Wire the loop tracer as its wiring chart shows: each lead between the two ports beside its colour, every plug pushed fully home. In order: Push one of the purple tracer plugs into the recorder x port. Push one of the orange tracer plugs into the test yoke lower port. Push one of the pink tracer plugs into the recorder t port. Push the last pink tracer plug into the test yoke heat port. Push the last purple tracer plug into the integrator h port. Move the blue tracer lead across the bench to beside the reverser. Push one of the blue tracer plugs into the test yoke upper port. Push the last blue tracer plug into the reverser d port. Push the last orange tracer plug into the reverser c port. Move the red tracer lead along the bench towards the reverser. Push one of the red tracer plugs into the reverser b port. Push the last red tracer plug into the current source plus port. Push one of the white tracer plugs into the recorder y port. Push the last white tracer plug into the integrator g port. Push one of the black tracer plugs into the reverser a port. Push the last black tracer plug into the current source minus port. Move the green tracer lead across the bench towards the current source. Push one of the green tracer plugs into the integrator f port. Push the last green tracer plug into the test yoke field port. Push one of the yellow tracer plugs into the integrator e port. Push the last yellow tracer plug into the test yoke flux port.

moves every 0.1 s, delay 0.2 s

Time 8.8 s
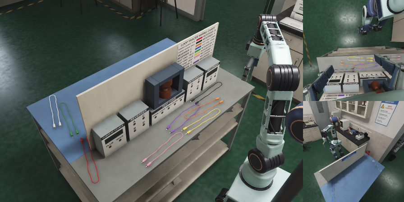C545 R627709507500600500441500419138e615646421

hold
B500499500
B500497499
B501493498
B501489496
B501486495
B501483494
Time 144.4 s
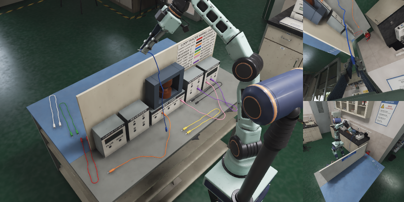C545 R495655481439578486522500402011e591648440

hold
hold
hold
hold
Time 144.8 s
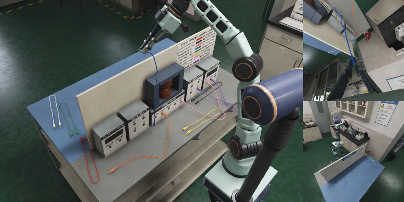C545 R495655481439578486522500402011e591648440

hold
hold
hold
hold
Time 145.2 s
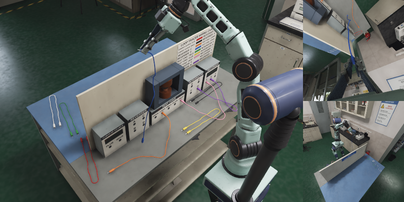C545 R495655481439578486522500402011e591648440

hold
R497507498501503496500
R494516496502507492500
R494525493502510488500
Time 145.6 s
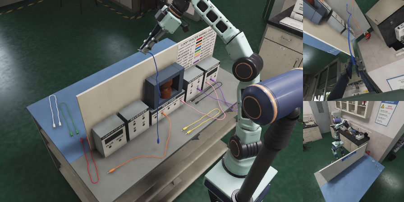C545 R495655481440579487521500402011e591648440

R497530491502511485500
R501535490502512482500
R504539489501514481500
R508541488499514482500
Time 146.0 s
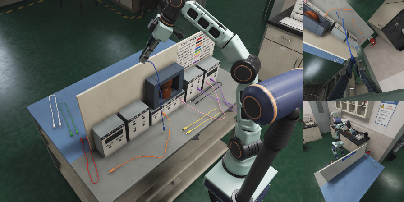C545 R494666478455589497506500400011e588648437

R513541488498514483500
R517544489498515484500
R519545490497516485500
R521546492497516488500
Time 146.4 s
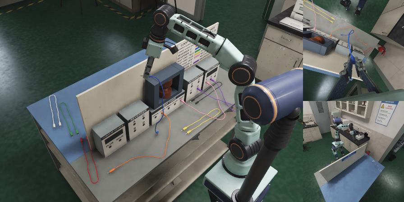C545 R498684473480598503485500401011e585648434

R523547495497516490500
R525547498497515492500
R526550502497514494500
R525550507498511496500
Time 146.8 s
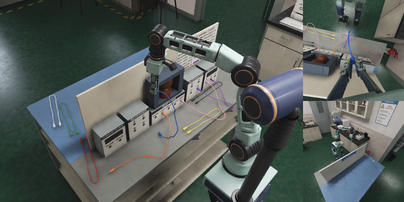C545 R507705470498600501461500408011e586647430

R525551511498510498500
R523551514499509499500
R520551517501507501500
R515551518503507503500
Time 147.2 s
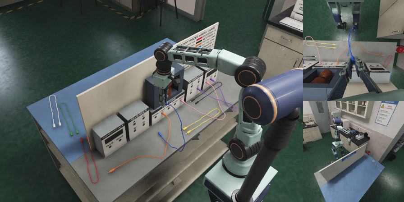C545 R518728473503600498446499416011e589646428

R513553520504507505500
R509552521505507506500
R506553522507507507500
R502552522508507508500e497505518
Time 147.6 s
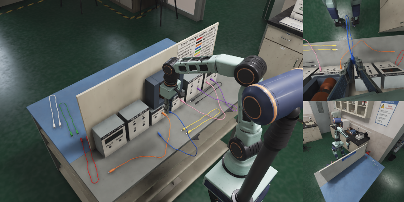C545 R525751482498600501437500422011e590646431

R500552522508507508500
R497552523507506508500
R494553523507505507500
R492551524506504505500
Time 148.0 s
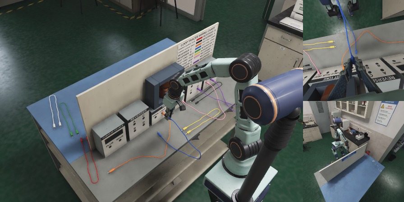C545 R526774491488599512429500429011e588648439

R489548524505503504500
R487538523
R486530522502501501500
R487520519
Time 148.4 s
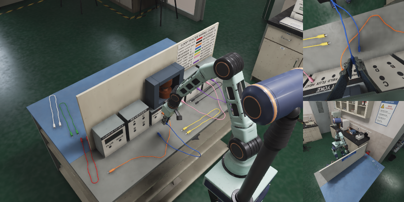C545 R522796501482596519426500433011e578657452

R488513515501500501500
R493505508
hold
R499499501
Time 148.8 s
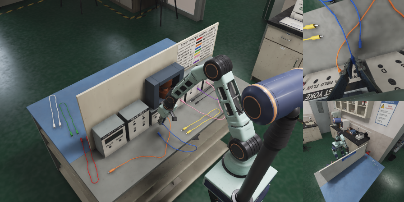C545 R517804508481596520425500434011e570665460

hold
hold
hold
hold
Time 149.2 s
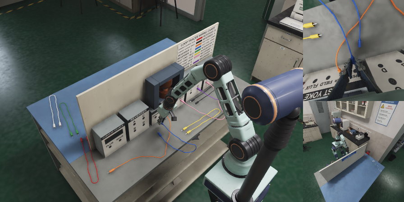C545 R517803509481596521425500433011e570665461

hold
hold
R498499504
R497499508
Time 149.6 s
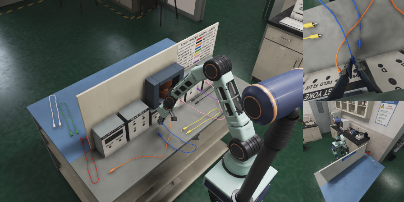C545 R517803509481596521425500433011e569665461

R495499510
R494499509
R494500508
R493500508
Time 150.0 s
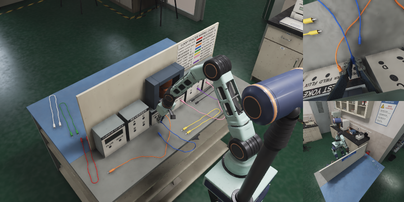C545 R515803512481596521425500434011e570666462

R493500507
R493500507
R491501509
R491500509
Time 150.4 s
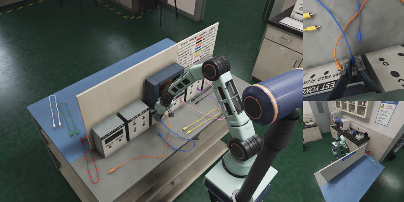C545 R513803515482596521425500434011e569668464

R490501509
R490501509
R491501509
R491501508
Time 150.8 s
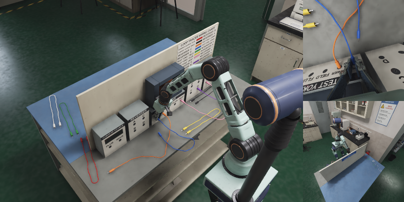C545 R512803517483597519425500434011e568670466

R494501505
R498501501
R499501499
R500501498
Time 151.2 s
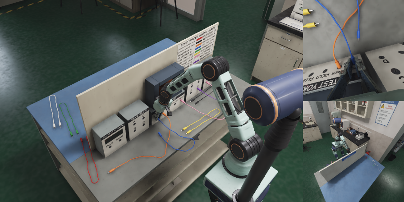C545 R512803517482596520425500434011e568670466

R500500498
hold
hold
R500500498500500500515
R500500498500500500513
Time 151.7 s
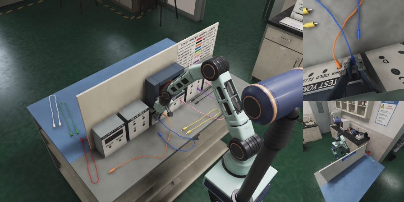C545 R512803516481596521425500434011e568669465

hold
hold
R502494499
R504481496
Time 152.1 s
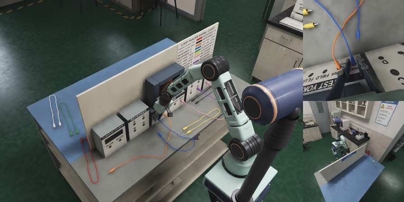C545 R512803516481596521425500434024e568669464

R506478485499503499500
R508488470497509498500
R506500461496513497500
R504508460495514496500
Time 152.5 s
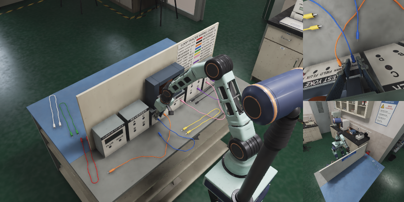C545 R513797513482596521424500435024e571664461

R503514469496511497500
R502519482497507498500
R501517492
R500508498499501499500
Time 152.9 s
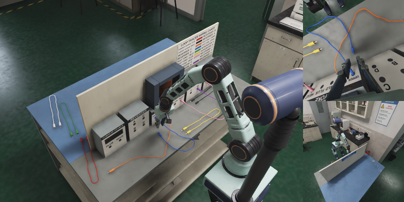C545 R515799497489598518413500450024e565661451

hold
hold
hold
R500506500
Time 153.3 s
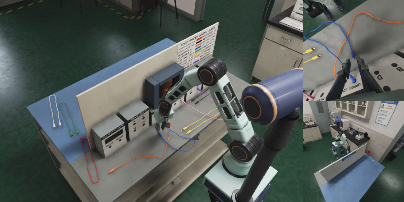C545 R516804495491598517412500453024e562664452

R500512500
R500517501
R500519501
R500518500
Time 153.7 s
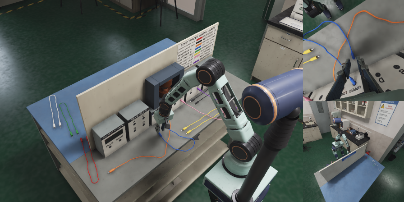C545 R516807495491598516412500453024e561665453

R500515499
R500512500
R500509500
R500505500
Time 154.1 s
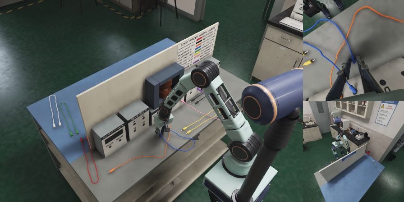C545 R516814495491598516412500453024e556669455

R500502500
hold
hold
R500501500500500501490
R500501500500500501490
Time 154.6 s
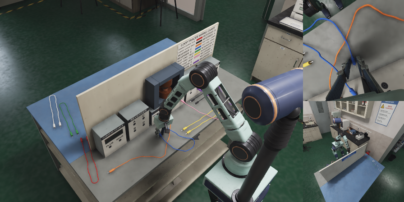C545 R516816495491598516412500453024e555671456

R500502500500500500476
R500501500
hold
hold
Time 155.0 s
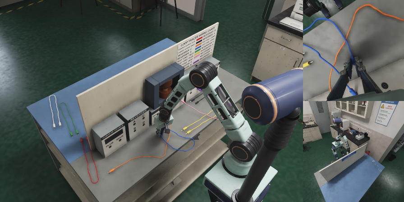C545 R516816495491598517412500453012e555671456

R500494500
R500483500
R500470500
R500459500e525477490
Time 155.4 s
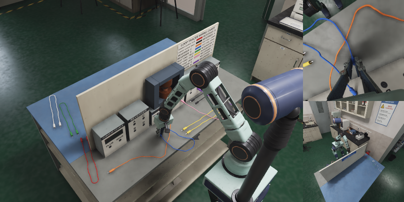C545 R516814495491598517412500453011e555670456

R492463494500495500500e522481490
R481478485501488500500
R472495484501485500500
R468503490501485501500
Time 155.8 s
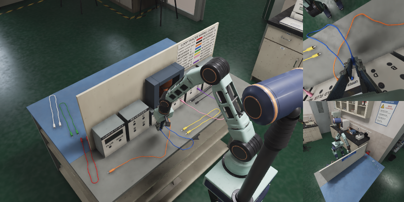C545 R514799494490598517414500448011e564662451

R473508501500490501500
R480508509
R488506511
R495503506
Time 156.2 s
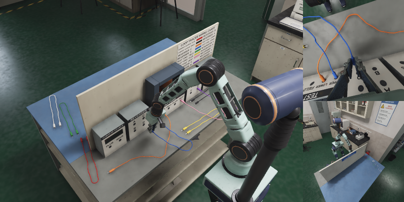C545 R501801491487598515425500434011e561664452

hold
hold
hold
hold
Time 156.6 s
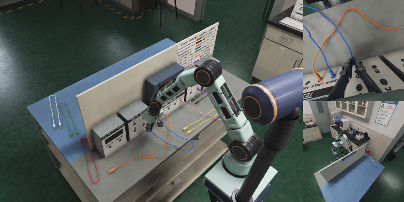C545 R499802493486598515425500434011e559667454

R498500503
R495500506
R493500507
R493500507
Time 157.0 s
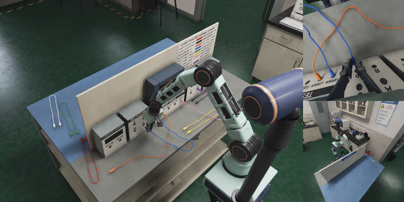C545 R499802494486598515425500434011e559667455

R493500507
R493500508
R493500508
R492500509
